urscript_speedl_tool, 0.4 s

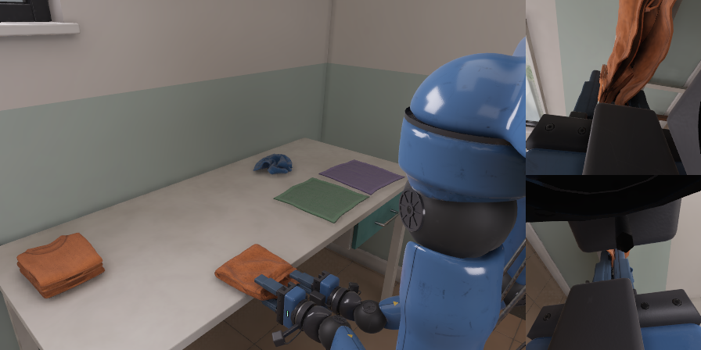R 104 677 852, -74 4 67, -3 -100 3, 7. L 9 658 786, -74 0 67, 0 100 0, 37. Base. Camera 1484, 1 40 92, 100 -2 0

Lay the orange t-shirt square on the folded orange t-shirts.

speedl(in_tool([0.000, 0.000, 0.000, 0.00, 0.00, 0.00]), a=5) # right
rq_move(236) # right
speedl(in_tool([0.000, 0.014, 0.000, 0.00, 0.00, 0.00]), a=5) # left
rq_move(189) # left
set_base([0.000, 0.000, 0.000])
